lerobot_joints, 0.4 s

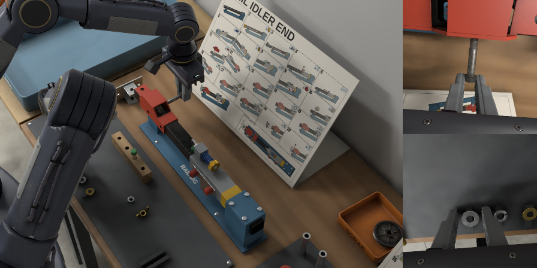R joints -34 50 19 110 -39 46 -98, 302 83 18, -1 0 -100, 0 -100 0, 31. L joints -16 56 -2 59 -19 71 22, 607 84 78, 0 0 -100, 0 100 0, 13. Torso joints 506. Base. Camera 54 -800 1206, 36 52 -78, 82 -57 0
{"right_j1.pos": -34.1, "right_j2.pos": 49.6, "right_j3.pos": 19.3, "right_j4.pos": 109.6, "right_j5.pos": -39.1, "right_j6.pos": 46.5, "right_j7.pos": -97.7, "right_grip.pos": 28, "left_j1.pos": -15.9, "left_j2.pos": 56.3, "left_j3.pos": -2.2, "left_j4.pos": 59.0, "left_j5.pos": -18.7, "left_j6.pos": 70.7, "left_j7.pos": 21.9, "left_grip.pos": 12, "t1.pos": 505.9, "forward.pos": 0.0, "left.pos": 0.0, "turn_left.pos": 0.0}

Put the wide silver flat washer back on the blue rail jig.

{"right_j1.pos": -34.1, "right_j2.pos": 48.9, "right_j3.pos": 19.8, "right_j4.pos": 109.6, "right_j5.pos": -38.6, "right_j6.pos": 47.2, "right_j7.pos": -97.9, "right_grip.pos": 0, "left_j1.pos": -16.0, "left_j2.pos": 55.8, "left_j3.pos": -2.2, "left_j4.pos": 59.9, "left_j5.pos": -18.7, "left_j6.pos": 70.3, "left_j7.pos": 22.1, "left_grip.pos": 0, "t1.pos": 506.0, "forward.pos": 0.0, "left.pos": -0.1, "turn_left.pos": 0.0}
